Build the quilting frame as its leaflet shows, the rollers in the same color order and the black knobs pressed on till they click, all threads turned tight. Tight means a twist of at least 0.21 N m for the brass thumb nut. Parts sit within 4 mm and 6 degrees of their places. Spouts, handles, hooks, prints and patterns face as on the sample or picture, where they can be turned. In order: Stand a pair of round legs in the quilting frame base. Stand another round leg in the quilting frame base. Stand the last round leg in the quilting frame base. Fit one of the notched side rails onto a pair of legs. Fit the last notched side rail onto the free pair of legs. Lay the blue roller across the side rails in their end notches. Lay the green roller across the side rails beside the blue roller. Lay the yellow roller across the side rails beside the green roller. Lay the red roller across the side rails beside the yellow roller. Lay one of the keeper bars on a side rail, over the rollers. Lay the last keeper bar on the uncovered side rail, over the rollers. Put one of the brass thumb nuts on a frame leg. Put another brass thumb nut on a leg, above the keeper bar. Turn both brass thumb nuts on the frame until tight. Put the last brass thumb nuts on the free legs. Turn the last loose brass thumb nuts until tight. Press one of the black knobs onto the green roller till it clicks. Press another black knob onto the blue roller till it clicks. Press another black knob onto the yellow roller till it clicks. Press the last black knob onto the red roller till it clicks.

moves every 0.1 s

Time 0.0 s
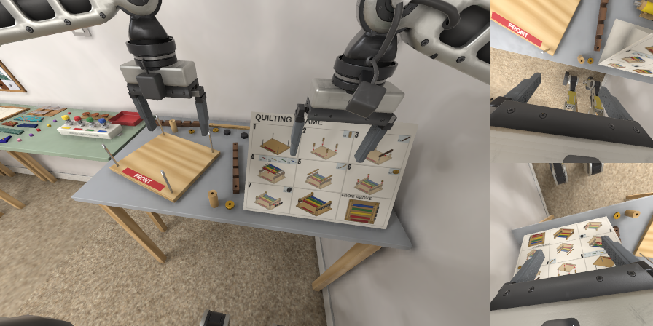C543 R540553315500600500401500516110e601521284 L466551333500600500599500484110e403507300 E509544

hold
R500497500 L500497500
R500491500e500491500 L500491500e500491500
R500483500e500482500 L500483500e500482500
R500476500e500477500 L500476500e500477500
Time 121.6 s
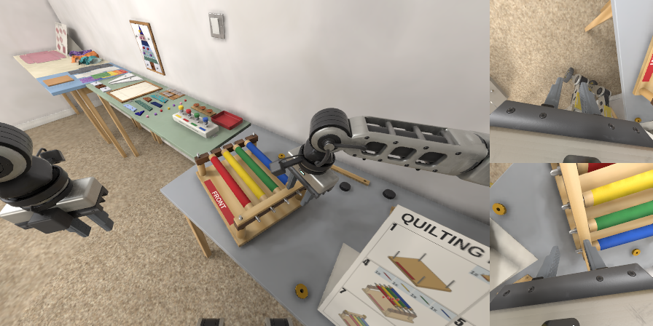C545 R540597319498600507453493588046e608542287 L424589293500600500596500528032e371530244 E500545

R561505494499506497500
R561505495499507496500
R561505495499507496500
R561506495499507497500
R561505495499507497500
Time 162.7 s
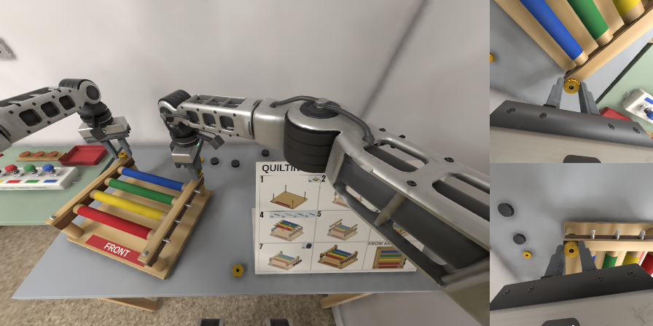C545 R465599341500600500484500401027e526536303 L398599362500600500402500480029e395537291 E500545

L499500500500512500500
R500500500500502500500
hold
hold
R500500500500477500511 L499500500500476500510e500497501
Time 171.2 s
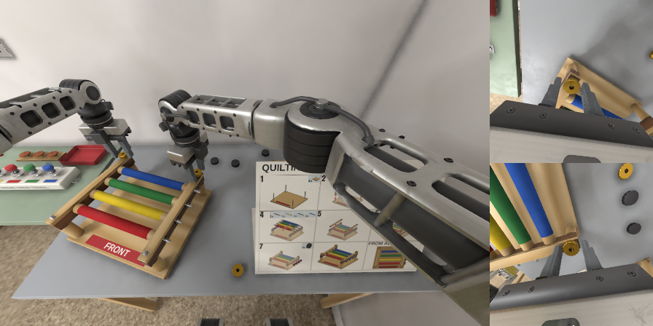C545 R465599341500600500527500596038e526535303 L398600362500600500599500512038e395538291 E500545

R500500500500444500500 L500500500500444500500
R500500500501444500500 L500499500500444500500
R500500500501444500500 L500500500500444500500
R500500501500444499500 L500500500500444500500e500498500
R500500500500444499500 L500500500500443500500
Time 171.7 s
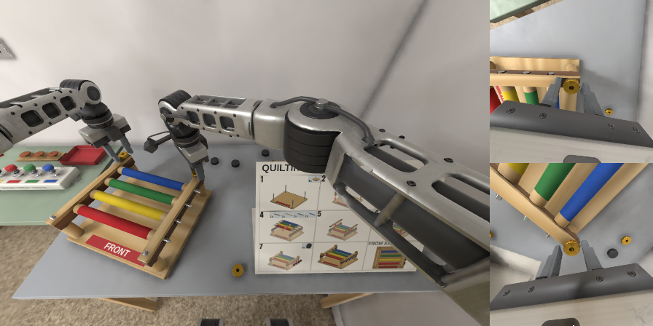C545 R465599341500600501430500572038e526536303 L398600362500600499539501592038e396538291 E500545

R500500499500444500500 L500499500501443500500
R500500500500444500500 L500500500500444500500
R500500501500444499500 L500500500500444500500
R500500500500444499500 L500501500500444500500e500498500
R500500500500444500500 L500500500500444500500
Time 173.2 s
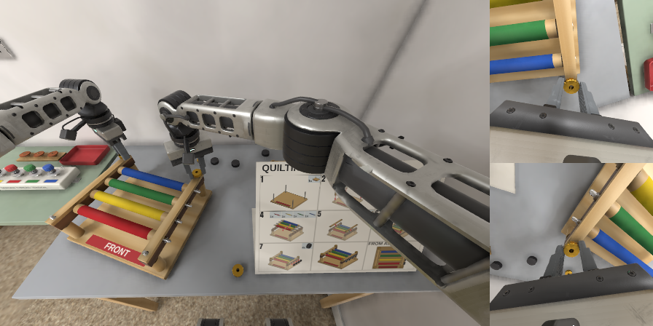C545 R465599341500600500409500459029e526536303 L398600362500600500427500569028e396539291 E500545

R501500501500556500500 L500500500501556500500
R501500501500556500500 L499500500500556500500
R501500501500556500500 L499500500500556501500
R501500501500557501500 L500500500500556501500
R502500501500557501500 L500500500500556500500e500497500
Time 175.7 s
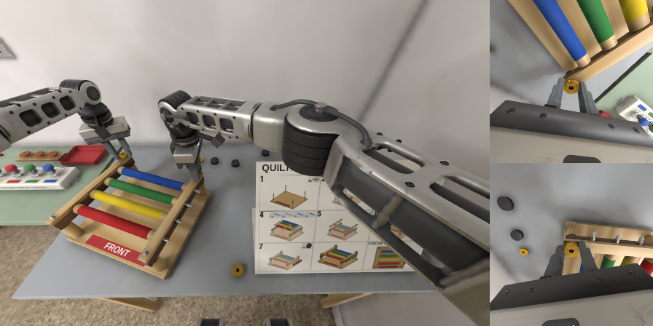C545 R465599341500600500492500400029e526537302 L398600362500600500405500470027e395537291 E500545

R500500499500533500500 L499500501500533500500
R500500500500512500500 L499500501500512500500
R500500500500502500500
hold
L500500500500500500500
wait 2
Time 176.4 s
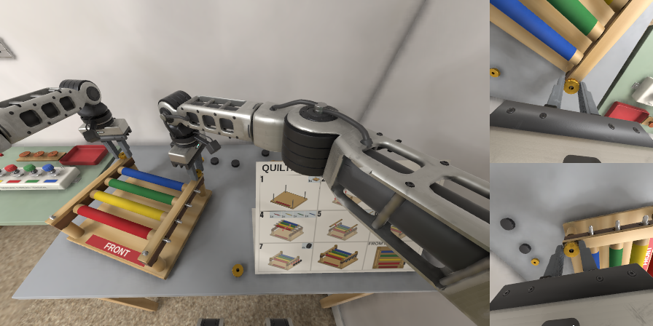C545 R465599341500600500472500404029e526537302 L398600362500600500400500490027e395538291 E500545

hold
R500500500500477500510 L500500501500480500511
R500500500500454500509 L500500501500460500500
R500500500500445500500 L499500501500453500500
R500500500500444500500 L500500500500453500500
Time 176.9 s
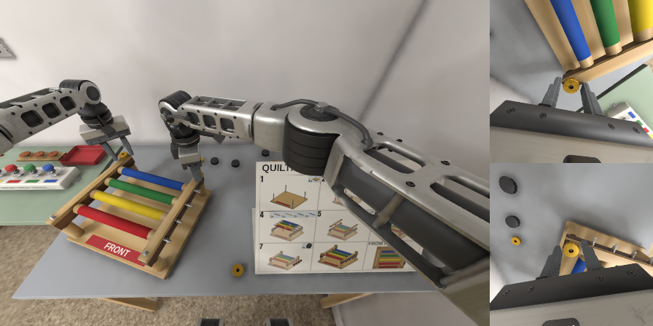C545 R465599341500600500535500406038e526537303 L398600362500600500420500440038e396538291 E500545

R500500500500444500500 L500500500500453500500
R500500500500444500500 L500500500500453500500e500498501
R500500500500444500500 L500500500500453500500
R500500500500444500500 L500500500500453500500
R500500500501444500500 L500500499500453500500
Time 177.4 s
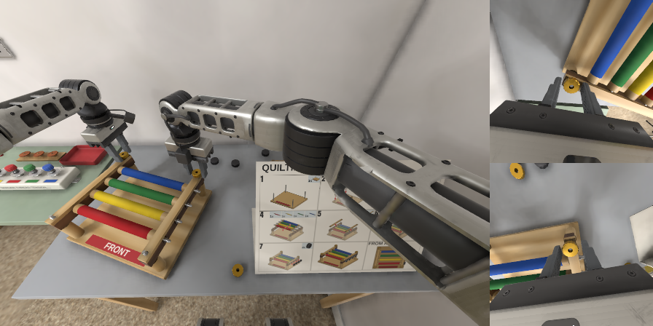C545 R465599341500600500599500483038e526537303 L398600362500600500495500400038e396538291 E500545

R500500500501444500500 L500500500500453500500
R500500500500444499500 L500500500500452500500e500498500
R500500500500444499500 L501500500500452500500
R500500500500444500500 L500500500500453500500
R500500500500444500500 L500500500500453500500
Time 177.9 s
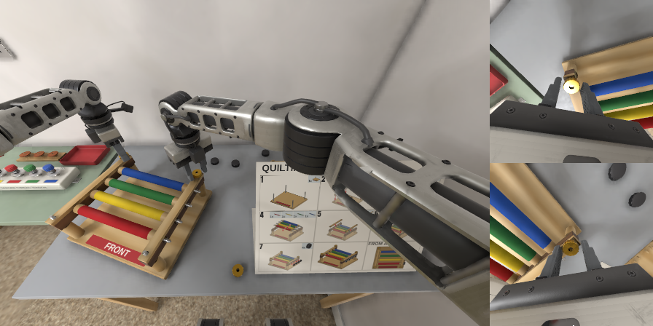C545 R466599341500600500564500577038e526536303 L398600363500600500574500433038e395539291 E500545

R500500500500444500500 L500500500500453500500
R500500500500444500500 L500500500500453500500
R500500501500444500500 L500500500500453500500e500498500
R500500500500444500500 L500500500500453500500
R500500499500444500500 L500500500500453500500
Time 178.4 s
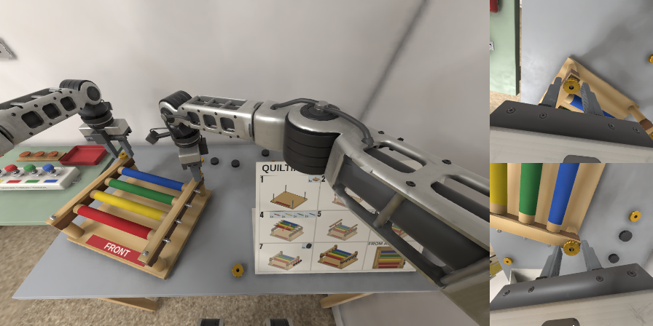C545 R465599341500600500466500594038e526536303 L398600362500600500599500515038e396539291 E500545

R500500500500444499500 L500501499500453500500
R500500501500444499500 L500500500500453500500
R499500500500444500500 L500500500500453500500e500498500
R500500500500444500500 L500500500500453500500
R500500500500444500500 L500499500501453500500
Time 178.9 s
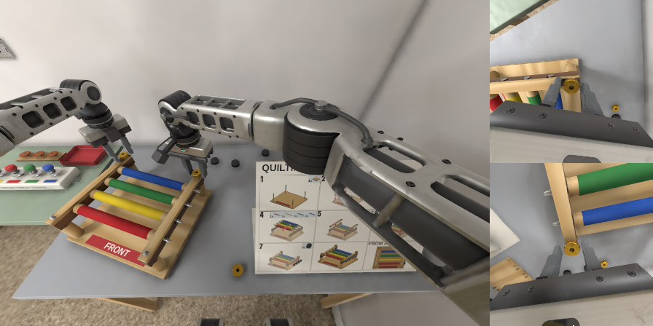C545 R465599341500600500402500517038e526536303 L398600362500600500552501585038e396539291 E500545

R500500500500444500500 L500500500501453500500
R500500500500444500500 L500500500500453500500
R500500500500444500500 L500500500500453499500
R500500500500448499500 L500500500500456500500e500498500
R500500500500467499500 L500501500500472500500
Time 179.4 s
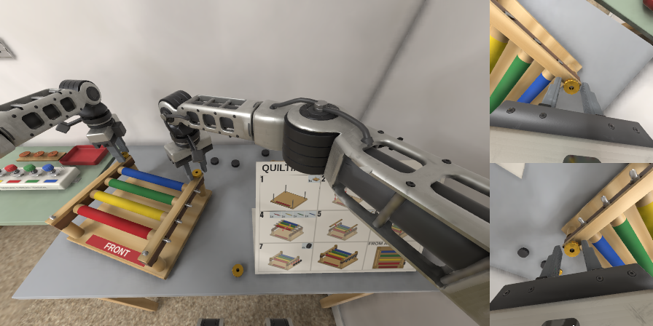C545 R465599341500600500431500428038e526536303 L398600362500600500472500596038e396540291 E500545

R500500500500488500500 L500500501
L500500500
L500500500500500500500
hold
R500500499500504500462 L500500500500501500462
R500500500500523500500 L500500500500508500500
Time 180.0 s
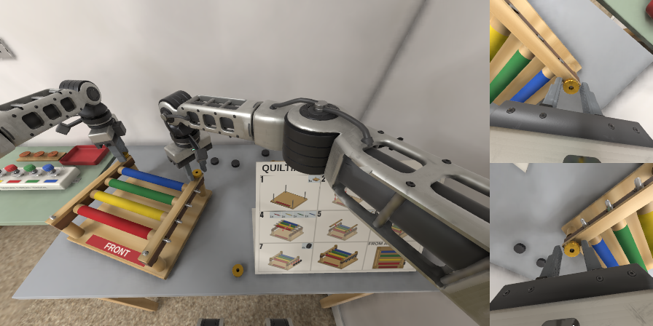C545 R465599341500600500432500426038e526536303 L398600362500600500469500595028e396539291 E500545

R500500500500544500500 L500500500500514500500
R500500501500554500500 L500500500500517500500
R501500501500556500500 L500500500500518500500
R501500501500557500500 L500500500500518500500
R501500501500557500500 L500500500500518500500
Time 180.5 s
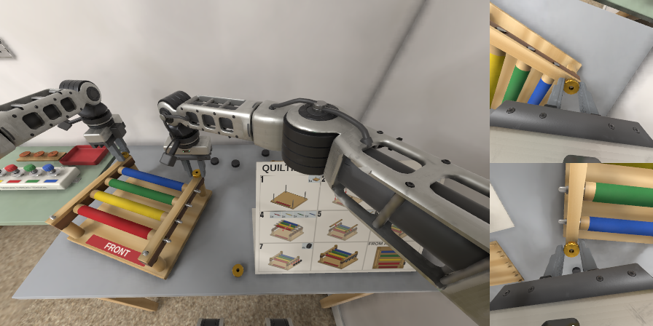C545 R465599341500600500401500511029e526536302 L398600362500600500499500600027e396540291 E500545

R501500501500556500500 L500500500500518500500
R502500501500556500500 L500500500500518500500
R502500501501556500500 L500500500500518500500
R502500501501557500500 L500500500500517500500
R503500501500557500500 L500500500500517500500
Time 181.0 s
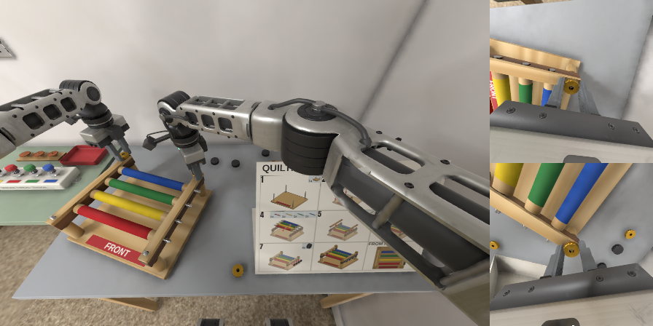C545 R465599341500600500459500591029e525536302 L398600362500600500532500595027e396540290 E500545

R503500500500556500500 L500500500500518500500
R503500500500556500500 L500500500500518500500
R503500500500556500500 L500500500500517500500
R503500499500556499500 L500500500500517500500e500496501
R503500499499556499500 L500500500500518500500
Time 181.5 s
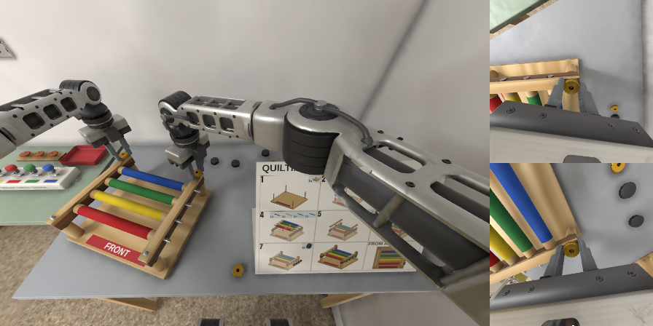C545 R465599341499600501558500581029e526536302 L398600363500600500561500579027e396539291 E500545

R503500499499557500500 L500500499500518500500
R503500498499557500500 L500500499500517500500
R502500498499556500500 L500500499500517500500
R502500498499556500500 L500500499500518500500
R502500498499556500500 L500500499500518500500
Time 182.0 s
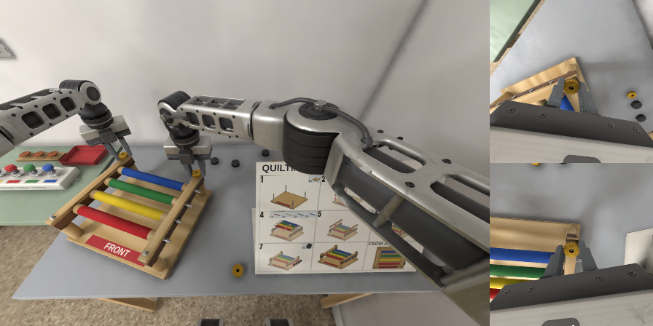C545 R465599341500600501599500490029e526536302 L398600362500600500584500555027e396539290 E500545

R501500498499556501500 L500500499500518500500
R501500498499556501500 L500500499500518500500
R501500498499556501500 L500500499500517500500
R501500498500556501500e502505502 L500500499500517500500
R500500499500556501500 L500500499500518500500
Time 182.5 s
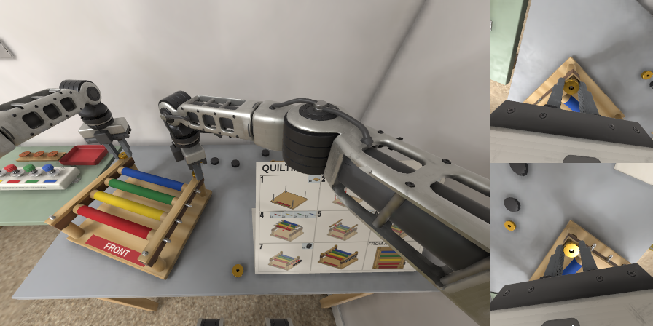C545 R465600341500600501541500409029e526537302 L398600362500600500597500524027e396539291 E500545

R500500499500556501500 L500500499500518500500
R500500499500552500500 L500500499500516500500
R500500500500533500500 L500500499500510500500
R500500500500512500500
hold
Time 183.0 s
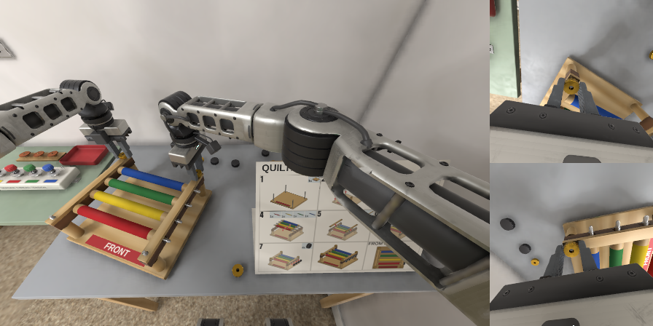C545 R465600341500600500472500404029e526537302 L398600363500600500600500501027e396539291 E500545

hold
R500500500500477500510
R500500500500454500509
R500500500500445500500
R500500500500445500500
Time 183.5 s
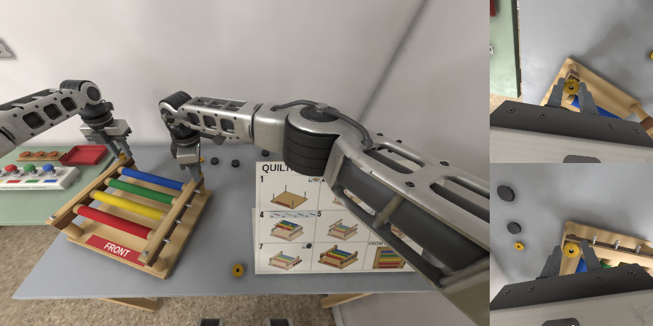C545 R466600341500600500525500403038e526537303 L398600363500600500600500501027e396539291 E500545

R500500500500445500500
R500499500500445500500
R500499499500444500500
R500500499500444499500
R499500500501445499500
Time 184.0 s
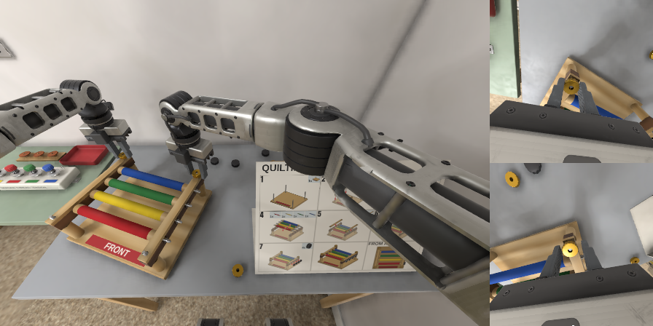C545 R466600341500600500596500472038e526537302 L398600363500600500600500501027e396539291 E500545

R499500500500445500500
R500500500500444500500
R500500499500444500500
R500500500500445500500
R500500500500445500500
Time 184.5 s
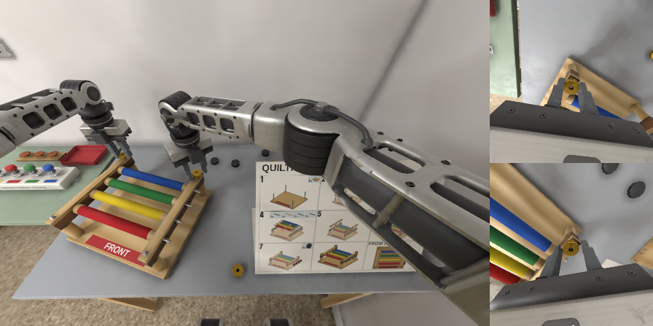C545 R465600341500600500573500568038e526537303 L398600363500600500600500501027e396539291 E500545

R500500500500444500500
R500500500500444500500
R500500500500445500500
R500500500500445500500
R500500500500444500500
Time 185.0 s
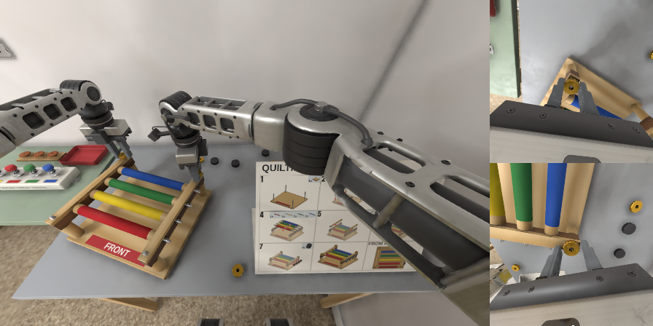C545 R465600341500600500479500598038e526536303 L398600363500600500600500501027e396539291 E500545

R500500500501444500500
R500500500501445500500
R500499500500445499500
R500499499500444499500
R500500499500448500500
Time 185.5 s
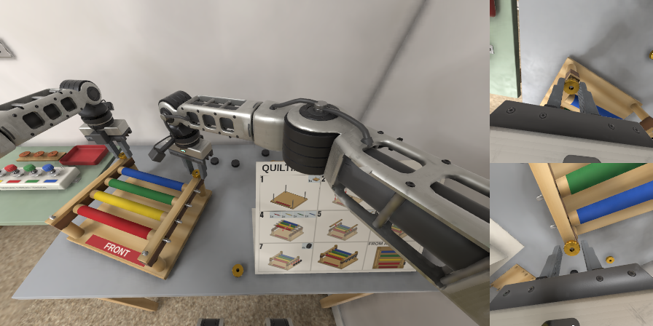C545 R465599341500600500405500532038e526536303 L398600363500600500600500501027e396539291 E500545

R500500500500468500500
R499500500500488500500
hold
hold
R500500500500522500462
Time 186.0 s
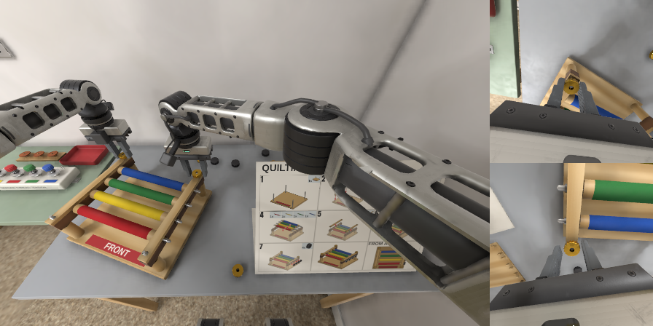C545 R465599341500600501400500503038e526536303 L398600363500600500600500501027e396539291 E500545

R500500499500543500500
R501500500500551500500
R501500500499552500500
R501500500500552500500
R501500500500552500500
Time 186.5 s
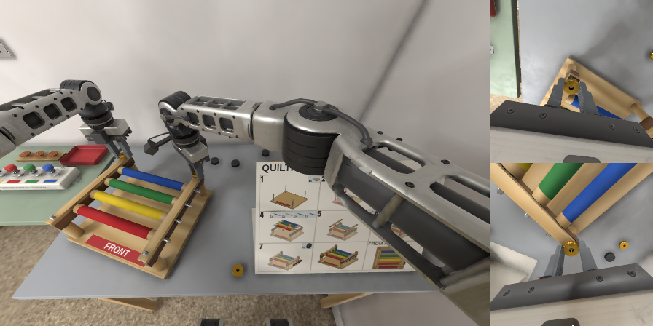C545 R465600341500600500439499579029e526536302 L398600363500600500600500501027e396539291 E500545

R501500500500552500500
R501500500500552500500
R501500500500552500500
R501500500500548500500
R501500500500530500500
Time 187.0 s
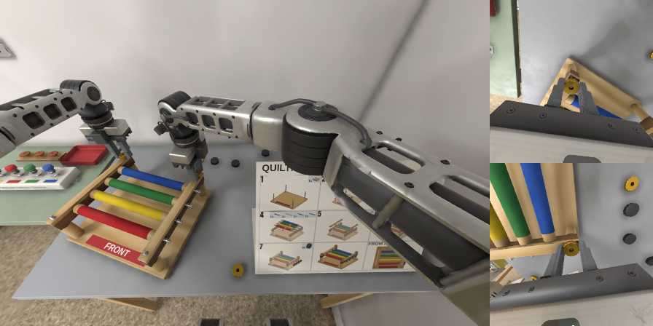C545 R465600341500600500528500596029e526536302 L398600363500600500600500501027e396539291 E500545

R501500500500511500500
hold
hold
R501500500500512500500 L499500499500512500500
R501500500500525500500 L500500499500524500500
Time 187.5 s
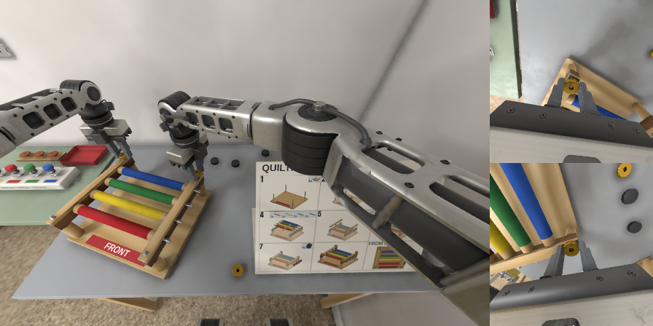C545 R465600341500600500544500590029e526536302 L398600363500600500600500494027e396539291 E500545

R501500500500530500500 L499500499500529500500e499496500
R501500500500530500500 L499500499500530500500
R501500500500530501500 L499500499500530500500
R501500500500528501500 L499500499500528500500
R501500500500522500500 L499500499500522500500
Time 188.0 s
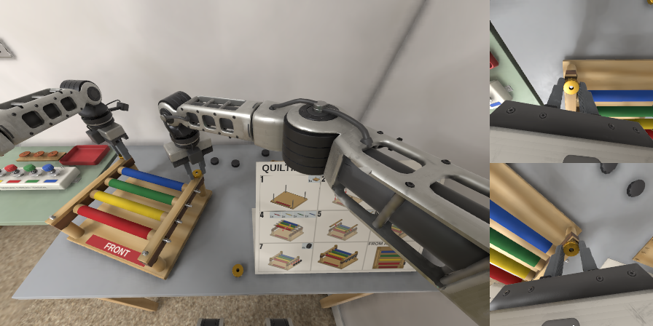C545 R465600341500600501584500554029e526536302 L399600363500600500582500443027e396539291 E500545

R501500500500515500500 L499500499500514500500
R500500500500498500500 L500500500500498500500
hold
hold
hold
hold
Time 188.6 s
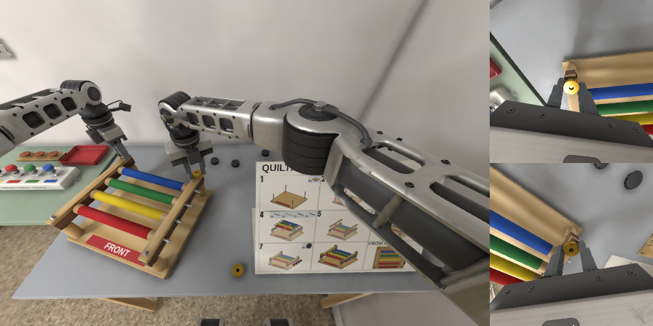C545 R465600341500600501587500549028e526536303 L399600363500600500579500439027e396539291 E500545

R500500500500504500500 L500500500500504500500
R500500500500508500500 L500500500500509500500
R500500500500507500500 L500500500500507500500
R500500500500504500500
hold
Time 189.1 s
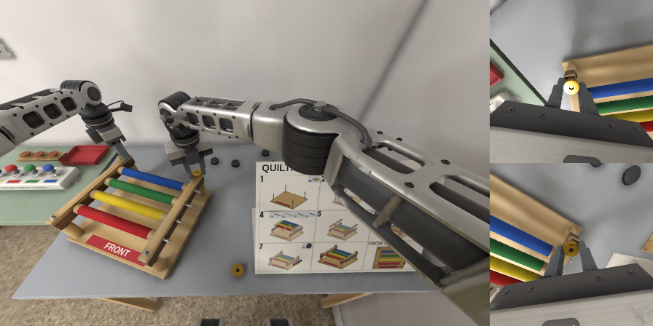C545 R465600341500600501590500543028e526536302 L399600363500600500574500433027e396539291 E500545

hold
L500500500500513500500
L500500500500525500500
L500500500500529500500
L500500500500528500500
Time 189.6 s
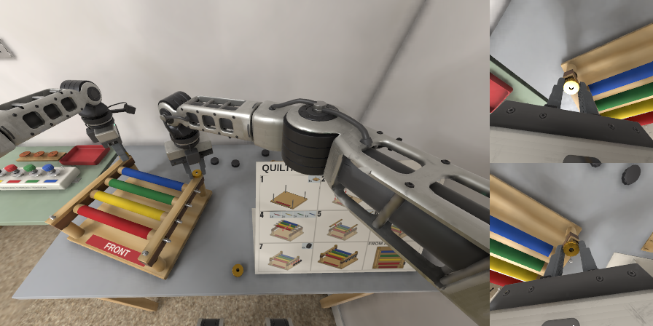C545 R465600341500600501590500543028e526536302 L399600363500600500553500415027e396539291 E500545

R500500500500500500500 L500500500500498500500
hold
hold
hold
hold
L500500500500503500500
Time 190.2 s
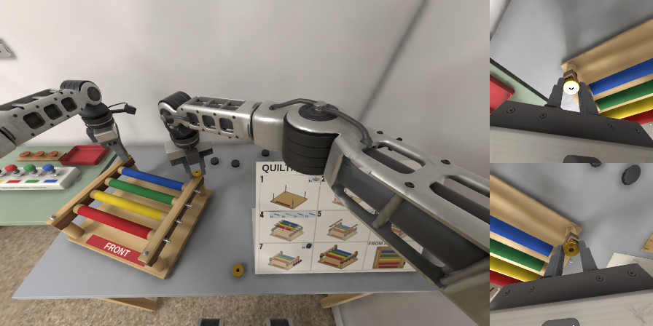C545 R465600341500600501590500543028e526536302 L399600363500600500554500416027e396539291 E500545

L500500500500507500500
L500500500500507500500
hold
L500500500500503500500
hold
R500500500500501500500
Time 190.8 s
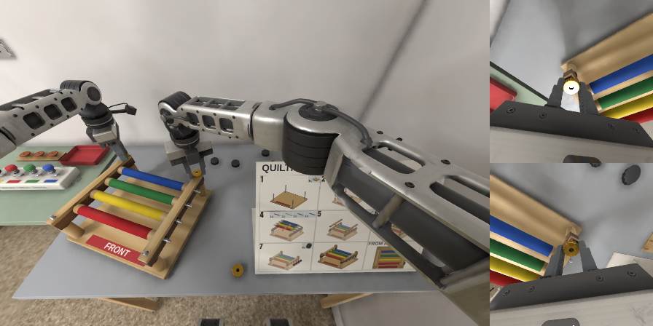C545 R465600341500600501590500543028e526536303 L399600363500600500549500413027e396539291 E500545

R500500500500505500500
R500500500500509500500
R500500500500508500500
hold
hold
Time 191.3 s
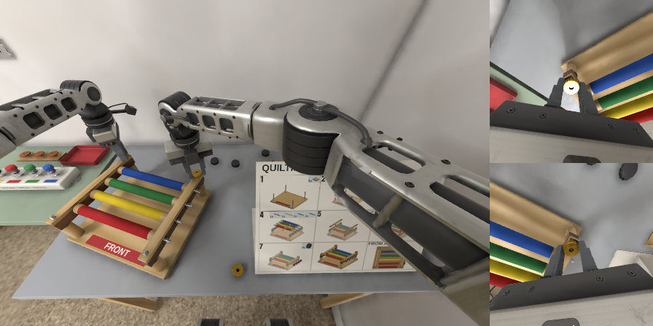C545 R465600341500600501593500537028e526536303 L399600363500600500549500413027e396539291 E500545

R500500500500502500510 L500500500500501500511
hold
hold
L500500500500501500500
R500499500 L500498500
